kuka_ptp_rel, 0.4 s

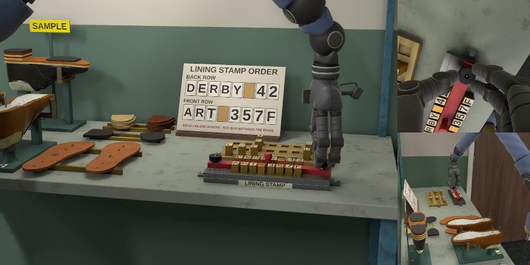R joints -19 140 -61 98 1 38 -78, 356 -952 865, 1 0 -100, -99 -17 0, 19, tips 0 -19 176, 15 22 178, -15 22 177. Torso joints 533. Base. Camera -1084 -783 1294, 96 7 -25, 7 -100 -1

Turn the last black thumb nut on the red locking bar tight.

PTP_REL {A1 7.61, A2 -3.60, A3 3.56, A4 -0.47, A5 -13.93, A6 -0.51, A7 41.23}
GRIP(3.8)
SET_thumb({thumb_x 0.0, thumb_y 1.3, thumb_z -0.5})
SET_middle({middle_x 0.0, middle_y -1.1, middle_z 0.2})
